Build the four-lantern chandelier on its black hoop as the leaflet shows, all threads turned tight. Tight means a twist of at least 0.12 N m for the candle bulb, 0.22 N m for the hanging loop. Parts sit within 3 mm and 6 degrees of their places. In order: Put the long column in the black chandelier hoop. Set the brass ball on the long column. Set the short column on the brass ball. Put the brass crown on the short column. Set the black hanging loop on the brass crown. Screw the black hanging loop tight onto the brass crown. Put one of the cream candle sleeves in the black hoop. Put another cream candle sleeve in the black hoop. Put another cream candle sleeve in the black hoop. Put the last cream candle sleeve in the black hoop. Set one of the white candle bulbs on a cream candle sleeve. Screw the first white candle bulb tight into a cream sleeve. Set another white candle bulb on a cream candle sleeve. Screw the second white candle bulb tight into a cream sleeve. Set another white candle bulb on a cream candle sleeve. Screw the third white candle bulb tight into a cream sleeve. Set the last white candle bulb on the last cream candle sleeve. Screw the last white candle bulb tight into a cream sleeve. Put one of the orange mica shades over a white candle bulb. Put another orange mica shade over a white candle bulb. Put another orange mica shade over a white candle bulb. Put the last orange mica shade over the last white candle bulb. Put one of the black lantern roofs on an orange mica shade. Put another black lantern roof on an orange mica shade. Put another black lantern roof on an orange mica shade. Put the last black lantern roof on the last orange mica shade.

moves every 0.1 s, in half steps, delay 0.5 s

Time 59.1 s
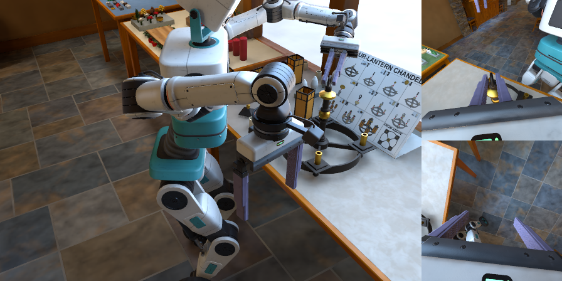C536 R525646391500600500421500439128e462600424 L595659541462553424410500544043e558623634

L502500499509480496500e478470530
L503500501516462493500
L503502501524450494500
L505502502526444495500
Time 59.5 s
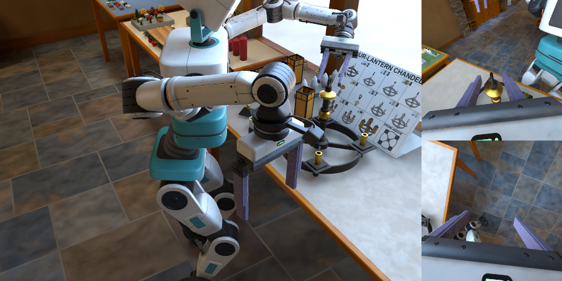C536 R525645391500600500421500439128e462600424 L595659541462553424410500544058e558623634

L507502501527444497500e446410507
L505502502527444501500
L503502503526442504500
L503502503527442505500
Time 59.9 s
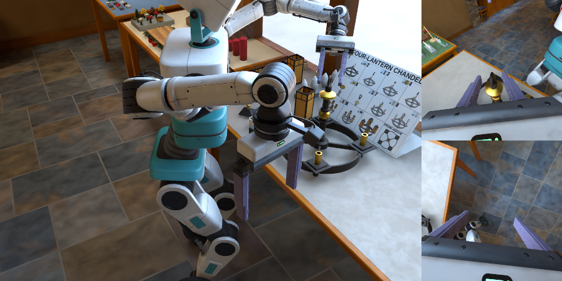C536 R525645391500600500421500439128e462600424 L595659541484563424402499521058e551614643

L504500505526442510500e461422428
L502500505525442513500e475448430
L502502505523442516500e488466431
L502502504521442517500e500482432
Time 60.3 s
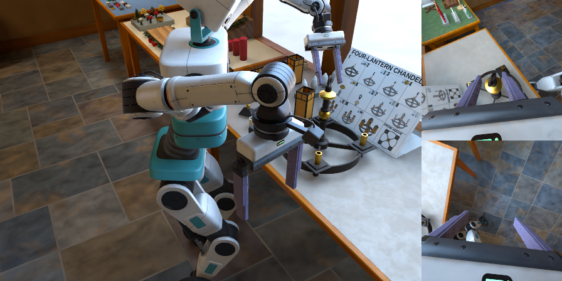C536 R525645391500600500421500439128e462600424 L596660542514577438403500478058e540594640

L501500502520440520500e514496434
L499502503520436524500e519504430
L498502505517432527500
L497502503512430532500e528522430
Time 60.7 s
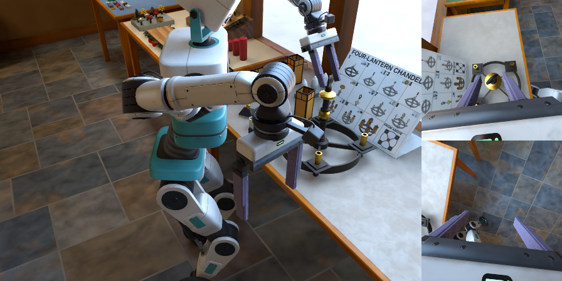C536 R525645391500600500421500439128e462600424 L597660543528589463421500439058e533581625

L496500502509424533500e544542447
L496502502505418535500
L496502502500410524500e531536473
L497500499498406510460
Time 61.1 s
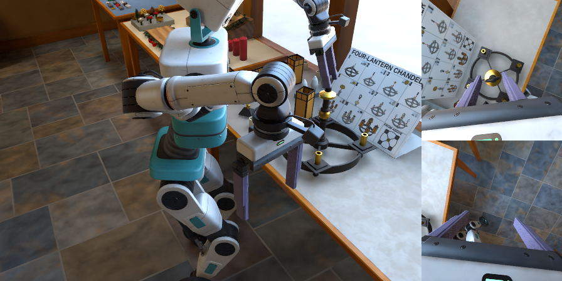C536 R525645391500600500421500439128e461600424 L597660544522597490459500409058e536581609

L498500501499416503460e504504498
L500500500500434500460e506506504
L500502500500464500500
L500500500500488500500
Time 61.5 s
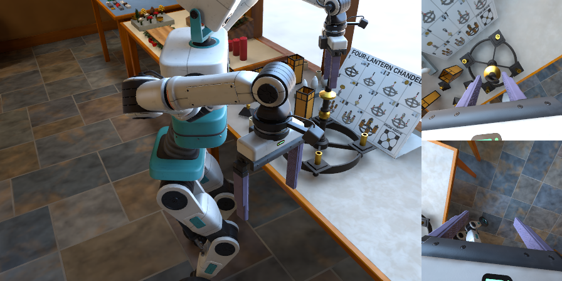C536 R525646391500600500421500439128e462600424 L596660544501600500520500402058e545589599

hold
L500500500
hold
L500500500500500500460
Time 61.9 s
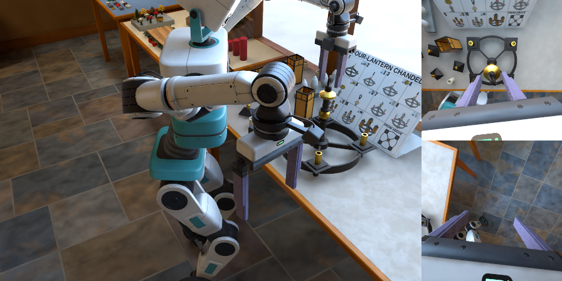C536 R525646391500600500421500439128e462600424 L596660544500600500563500423058e546590599

hold
hold
hold
L500500500
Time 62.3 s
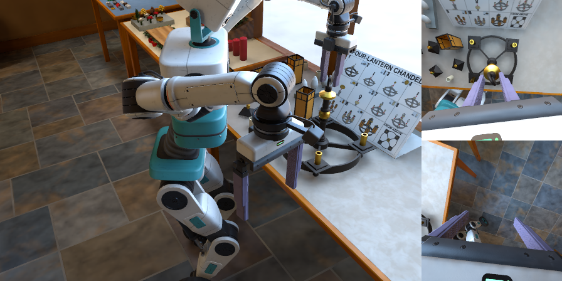C536 R525645391500600500421500439128e462600424 L596660544500600500564500423019e546590599

L500498500
hold
hold
L500498500500546500500
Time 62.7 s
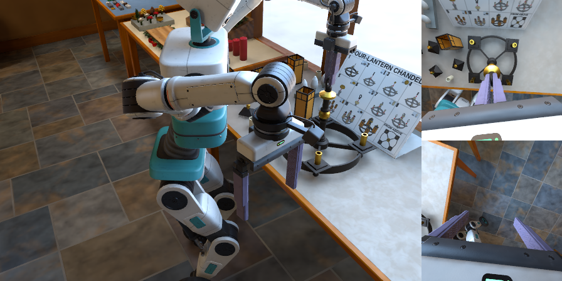C536 R525646391500600500421500439128e462600424 L596660544500600500564500423007e546590599

L500498500500590500500
L500498500500606500500
L500498500500608500500
L500498500501608502500
L498498501501606502500
L498498501500606500500
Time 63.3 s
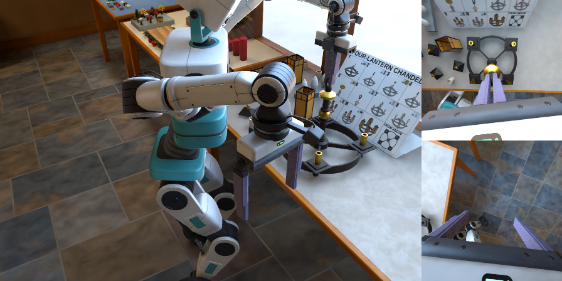C536 R525646391500600500421500439128e462600424 L596660544500600500544500410007e547592601

L499498503501608502500e510514507
L499498503501608502500
L499498503501608502500
L502498504501608502500
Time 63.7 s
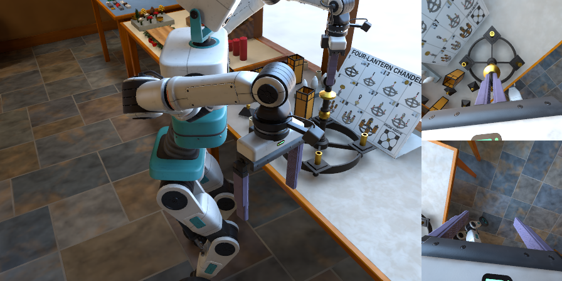C536 R525645391500600500421500439128e462600424 L596660543500600500465500406007e551596603

L502498504500608500500
L502498504502606499500e507510501
L502498504502606499500
L503498503500608500500
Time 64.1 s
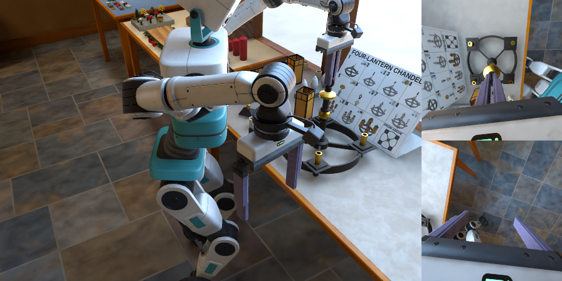C536 R525646391500600500421500439128e461600424 L596660543500600500408500461007e553600605

L503498503502608499500
L503498503502606499500
L503498503500606500500e504508500
L505498502500608500500
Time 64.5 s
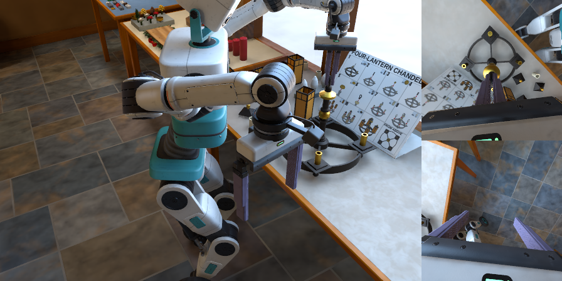C536 R525645391500600500421500439128e461600424 L596660543500600500408500540007e555603606

L505498502500608500500
L505498502500608500500
L504498500500600500540
L504498500500562500540
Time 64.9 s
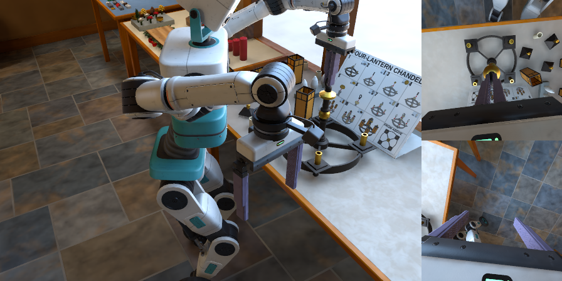C536 R525645391500600500421500439128e461600424 L595660543500600500466500594007e557607607

L504498500500522500540
L504498500500502500540
L502500499500498500540
L499502498500498500521
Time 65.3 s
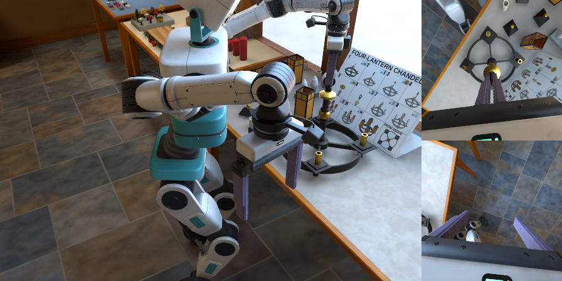C536 R525645391500600500421500439128e461600424 L595660544500600500545500589007e559610607

L499500498500500500500
hold
L498500501500492500500
L498500501500454500500
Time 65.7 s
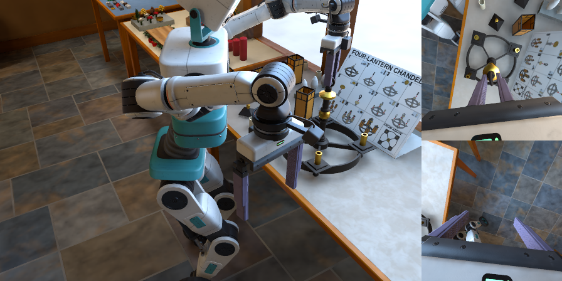C536 R525645391500600500421500439128e461600424 L596660544500600500561500579048e559610607

L500500500500412500500e493484499
L502500499500394500500
L500500500500390500500
L500500500500390500500
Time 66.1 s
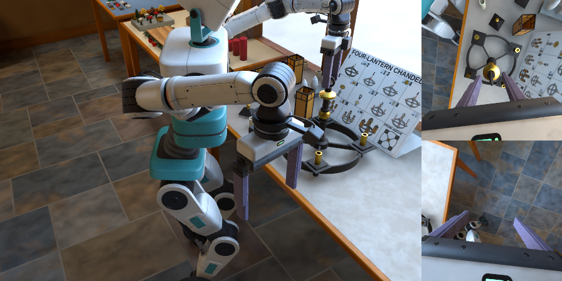C536 R525646391500600500421500439128e461600424 L596660544500600500560500580058e559610607

L500500500500390500500
L500500500500390500500
L500500500500390500500e488480499
L500500500500390500500
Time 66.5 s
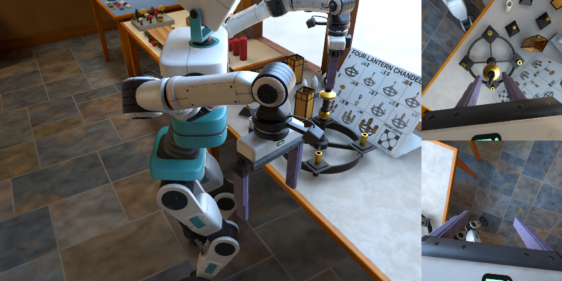C536 R525646391500600500421500439128e461600424 L596660544500600500500500600058e557607606

L500498500499390498500
L499500498499390498500
L500500500500390500500
L500500500500392500500
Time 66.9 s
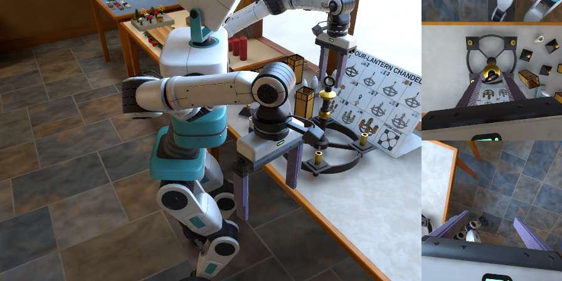C536 R525646391500600500421500439128e461600424 L596660544500600501426499567058e556604606

L500500500500392500500e486480493
L498500501500390500500
L500498500499390498500
L500500500499390498500
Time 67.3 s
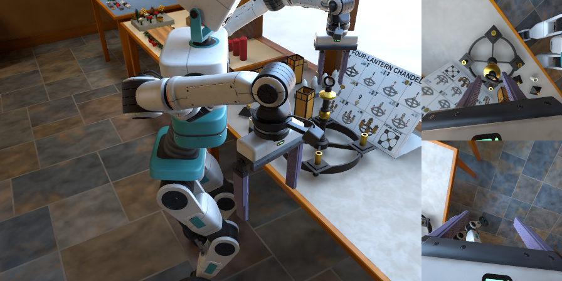C536 R525645391500600500421500439128e461600424 L596660544500600500401500490058e554601605

L500500500500390500500
L500500500500390500500e483480486
L500500500500390500500
L500500500500390500500
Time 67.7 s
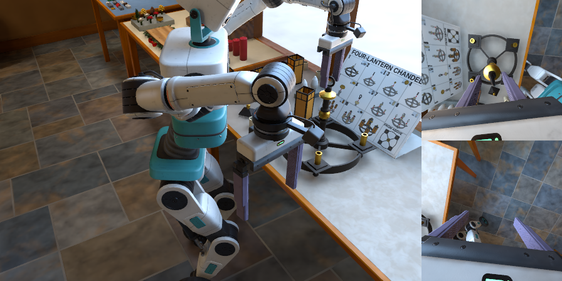C536 R525646391500600500421500439128e462600424 L596660544500600500440500420058e551597604

L500500500500390500500
L500498500500392500500
L500500500500392500500e492490493
L500500500500390500500e500500500
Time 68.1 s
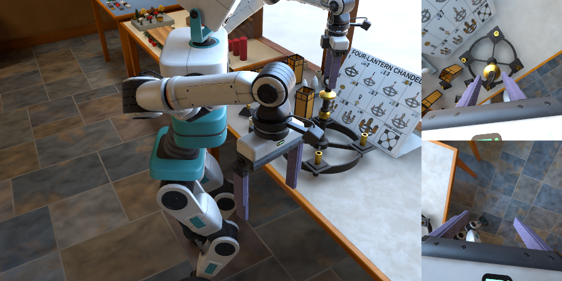C536 R525646391500600500421500439128e462600424 L596660544500600500519500402058e548593601

L500502500500390500460
L500500500500390500460
L500498500500398500460
L500498500500436500460
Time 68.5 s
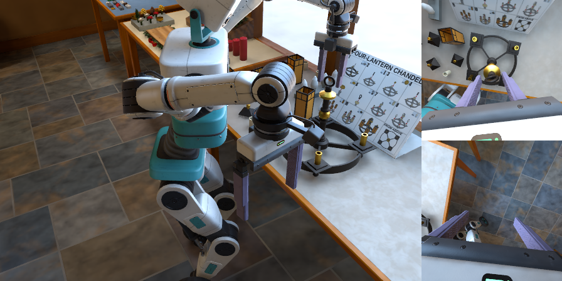C536 R525645391500600500421500439128e462600424 L596660544500600500585500448058e545590599

L500500500500478500474
hold
hold
hold
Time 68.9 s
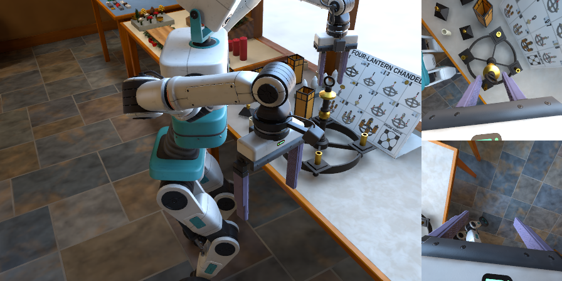C536 R525645391500600500421500439128e462600424 L596660544500600500596500528037e543588597

hold
L503500501500546500500
L503500501500592500500
L503500501500608500500
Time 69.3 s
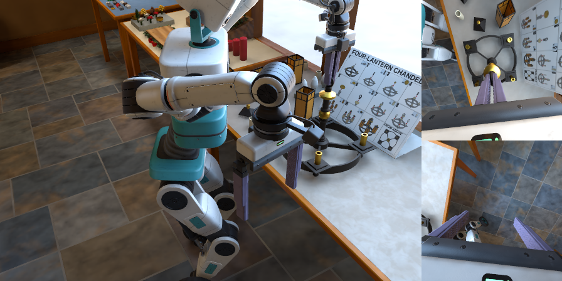C536 R525645391500600500421500439128e462600424 L596660544500600500589500545007e543588596

L502500499500610500500
L502500499500610500500
L502500499500610500500
L502500499500610500500
L503500501500610500500
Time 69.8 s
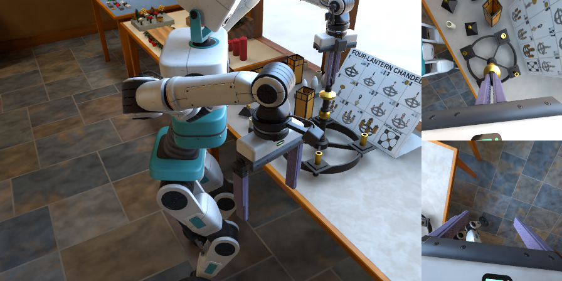C536 R525645391500600500421500439128e462600424 L596660544500600500600500503007e545590599

L503500501500610500500
L503500501500608500500e510512507
L501500502500608500500
L501500502500610500500
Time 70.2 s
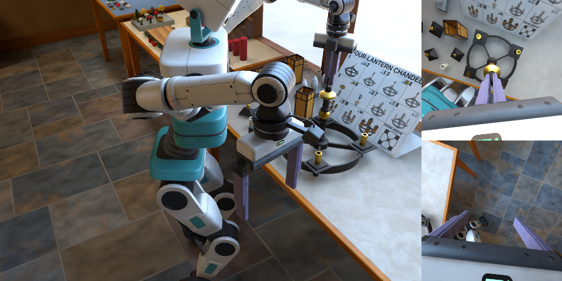C536 R525645391500600500421500439128e462600424 L596660544500600500570500428007e549595602

L501500502500610500500
L501500502500610500500
L501500502500610500500
L501500502500608500500
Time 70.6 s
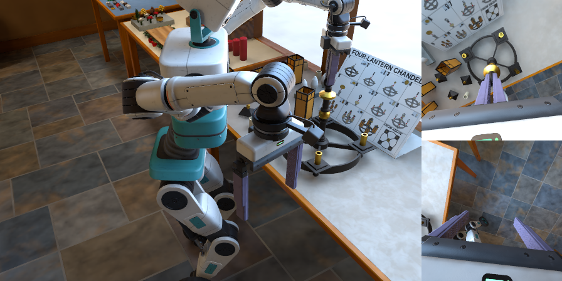C536 R525645391500600500421500439128e462600424 L596660544500600500494500400007e552598604

L503500501500608500500e507512501
L503500501500610500500
L503500501500610500500
L503500501500608500500
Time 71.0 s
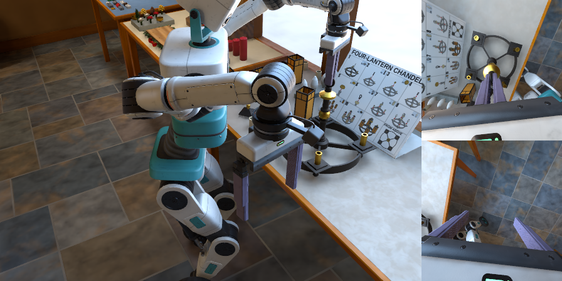C536 R525646391500600500421500439128e462600424 L596660543500600500422500437007e555602606

L503500501500608500500
L503500501502610499500
L503500501502610499500
L503500501500610500500e504508498
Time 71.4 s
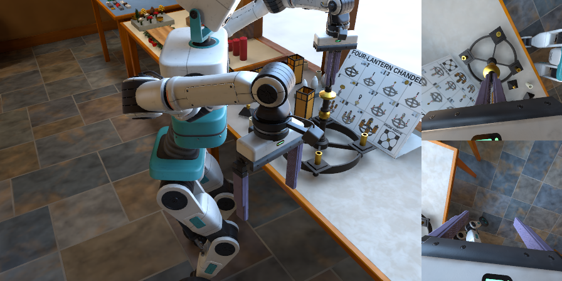C536 R525645391500600500421500439128e462600424 L596660543500600500401500515007e556605606

L503500501500610500500
L503500501502608499500
L503500501500608500500
L503500501500602500540
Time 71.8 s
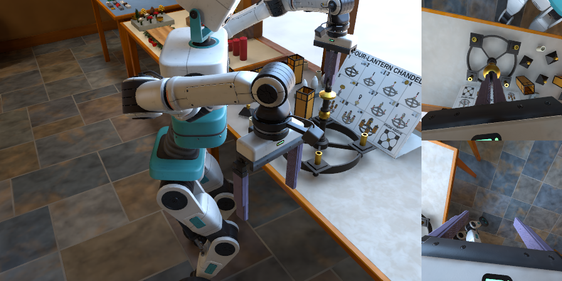C536 R525645391500600500421500439128e462600424 L596660543500600500444500583007e558609607

L503500501500564500540
L503500501500522500540
L503500501500504500540
L502500499500500500540
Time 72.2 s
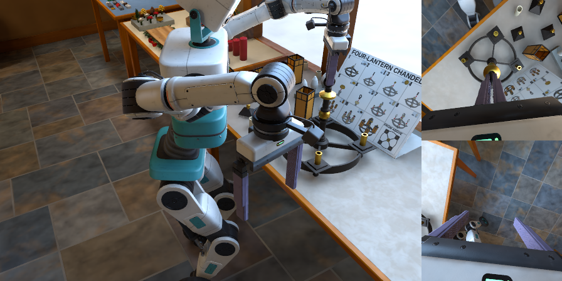C536 R525645391500600500421500439128e462600424 L596660544500600500523500597007e559611607

L499500498500500500523
hold
hold
L500500500500492500500
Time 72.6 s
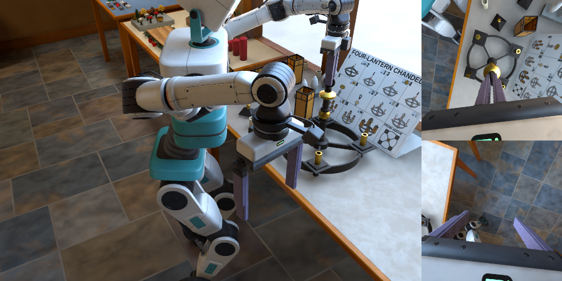C536 R525645391500600500421500439128e462600424 L596660544500600500558500581024e560612607

L500500500500452500500
L500500500500412500500e496486500
L500500500500394500500
L498500501500390500500
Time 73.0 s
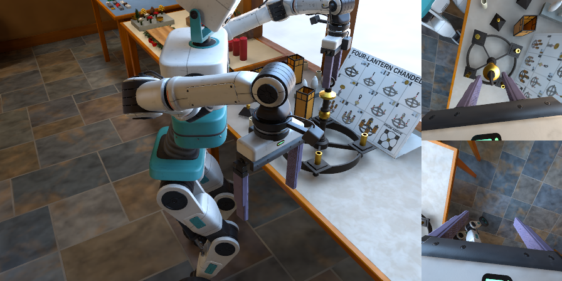C536 R525645391500600500421500439128e462600424 L596660544500600500558500581058e560612606

L498500501500390500500
L500500500500390500500
L499500498500390500500
L500500500500390500500e491482500
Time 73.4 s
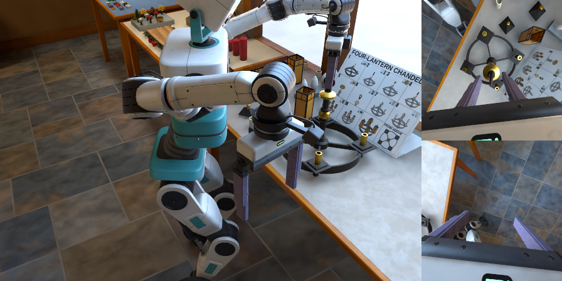C536 R525645391500600500421500439128e462600424 L596660544500600500517500598058e559610606

L500500500500390500500
L500500500499390498500
L500500500499390498500
L500500500500390500500
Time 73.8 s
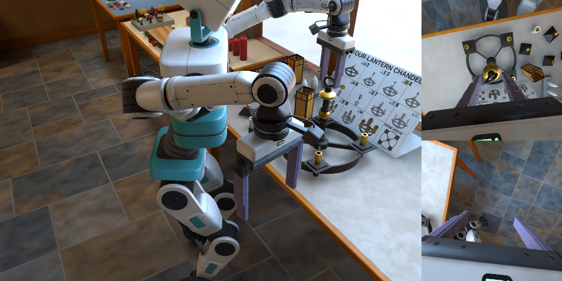C536 R525645391500600500421500439128e461600424 L596660544500600500439500579058e558608606

L500500500500392500500e489482496
L500500500500392500500
L500498500499390498500
L500500500499390498500
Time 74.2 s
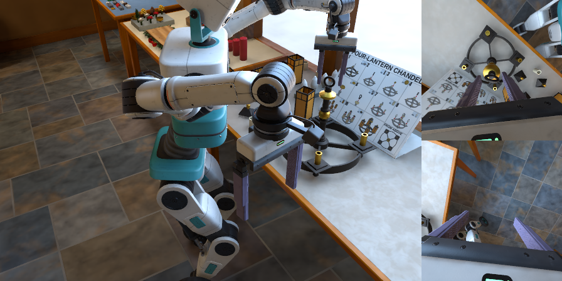C536 R525646391500600500421500439128e462600424 L596661544500600501400500508058e556604606

L500500500500390500500
L499500498500390500500e487480491
L501500497500390500500
L500500500500390500500
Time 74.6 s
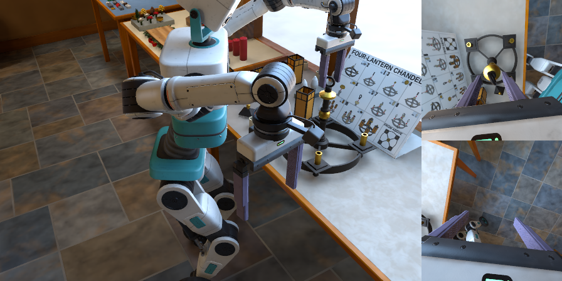C536 R525646391500600500421500439128e461600424 L596660544500600501427500432058e554601605

L501500502499390498500
L500500500499392498500
L499500498500392500500e482480484
L500500500500390500500
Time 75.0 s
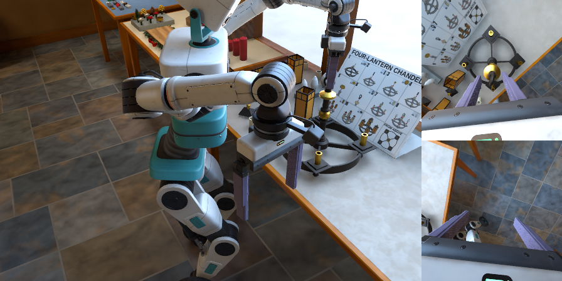C536 R525645391500600500421500439128e461600424 L596660544500600500502500400058e552597604

L500498500500390500500
L498500501500390500460
L500500500500390500460
L500500500500398500460
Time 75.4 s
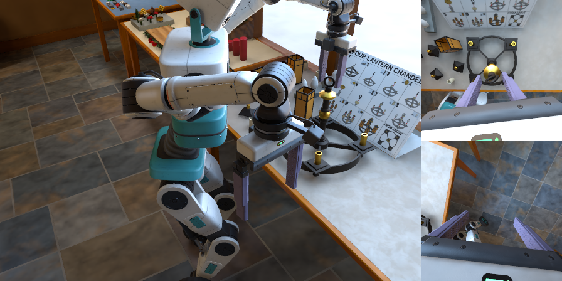C536 R525645391500600500421500439128e461600424 L596661544500600500575500434058e548593602

L500500500500436500460
L500498500500478500468
L501500502
hold
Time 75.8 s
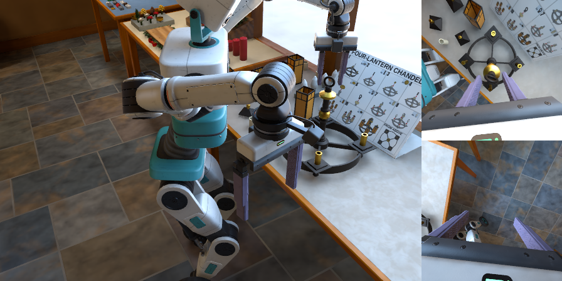C536 R525645391500600500421500439128e462600424 L596661544500600500599500511058e545589598

hold
hold
L503500501500546500500
L503500501500592500500
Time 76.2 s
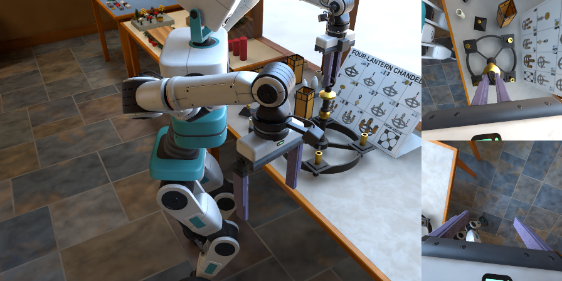C536 R525645391500600500421500439128e462600424 L596660544500600500588500548007e544588597

L503500501500610500500e513514514
L503500501500610500500
L503500501500610500500
L503500501500610500500
L503500501500612500500
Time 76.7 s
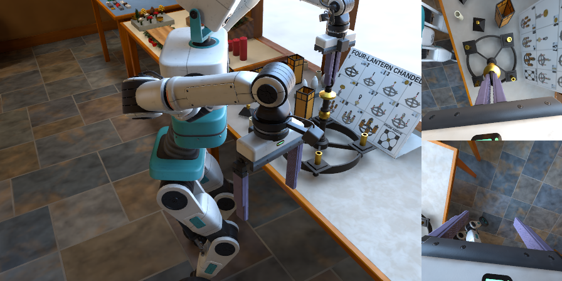C536 R525646391500600500421500439128e462600424 L596660544500600500597500526007e545590599

L503500501500612500500
L503500501500610500500
L503500501500610500500e512514508
L503500501500610500500
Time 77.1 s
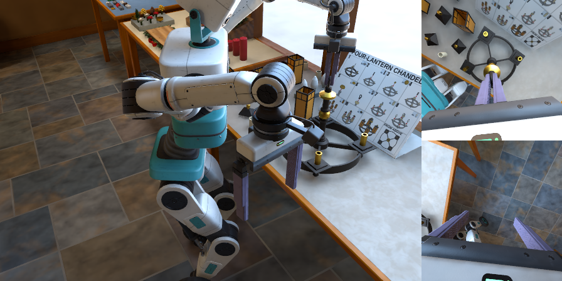C536 R525645391500600500421500439128e462600424 L596660544500600500585500447007e549594602

L503500501500610500500
L503500501500612500500
L503500501501612502500
L503500501501610502500
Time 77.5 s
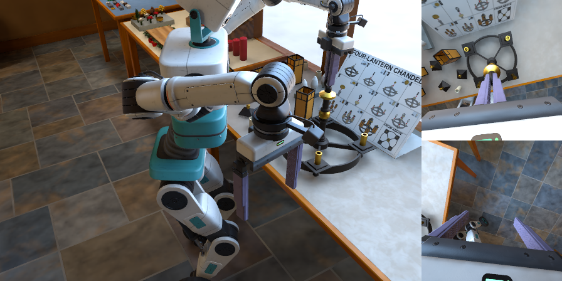C536 R525645391500600500421500439128e462600424 L596660544500600500517500402007e552597604

L503500501500610500500e508514503
L503500501500610500500
L503500501500610500500
L503500501500610500500
